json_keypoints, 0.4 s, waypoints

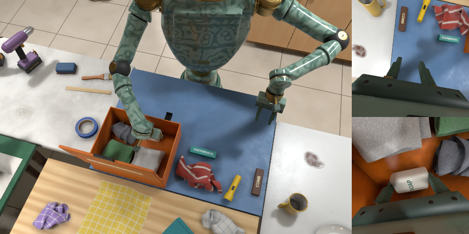R 453 -231 51, -34 8 -94, -22 -97 0, 85. L 435 258 199, 35 -12 -93, -31 -95 0, 45. Base. Camera 1068 -60 1368, -47 -4 -88, -5 100 -2
{"right": {"points": [494.0, -240.6, 163.8, 464.8, -180.4, 51.3, 441.5, -282.6, 51.5]}, "left": {"points": [392.2, 271.9, 310.6, 424.5, 226.6, 199.4, 444.8, 288.4, 199.1]}, "base": [0.0, 0.0, 0.000]}

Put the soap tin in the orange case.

{"right": {"points": [488.3, -239.3, 143.4, 459.0, -181.1, 30.8, 436.5, -279.4, 30.9]}, "left": {"points": [392.2, 272.2, 310.5, 424.4, 226.9, 199.3, 444.7, 288.6, 199.0]}}
